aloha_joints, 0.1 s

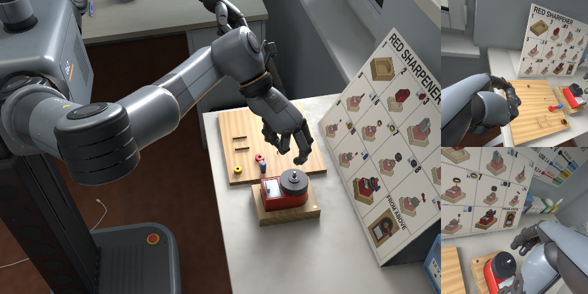R joints 103 78 -99 127 71 -90 121, 550 -236 1033, 0 1 -100, 62 -79 -1, 66, tips 16 5 123, 27 88 125, 6 88 125, -13 41 65. L joints 39 92 -40 117 -58 45 -134, 472 113 1066, -27 -77 -58, -93 7 35, 0, tips 35 -77 94, 29 -110 121, 6 -40 65, -13 -37 60. Torso joints 623. Base. Camera 389 -865 1690, 3 70 -71, 99 -12 -7
[0.689, 1.607, -0.690, 2.037, -1.019, 0.777, -2.340, 0.00, 0.035, -0.077, 0.094, 0.029, -0.110, 0.121, 0.006, -0.040, 0.065, -0.013, -0.037, 0.060, 1.796, 1.367, -1.729, 2.218, 1.242, -1.575, 2.113, 0.69, 0.016, 0.005, 0.123, 0.027, 0.088, 0.125, 0.006, 0.088, 0.125, -0.013, 0.041, 0.065, 0.623, 0.000, 0.000, 0.000]

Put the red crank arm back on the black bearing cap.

[0.689, 1.606, -0.691, 2.036, -1.020, 0.777, -2.340, 0.00, 0.035, -0.077, 0.094, 0.029, -0.109, 0.121, 0.006, -0.040, 0.065, -0.013, -0.037, 0.060, 1.773, 1.491, -1.731, 2.373, 1.099, -1.320, 1.761, 0.69, 0.016, 0.006, 0.124, 0.028, 0.088, 0.125, 0.006, 0.088, 0.124, -0.013, 0.041, 0.066, 0.624, 0.000, 0.000, 0.000]
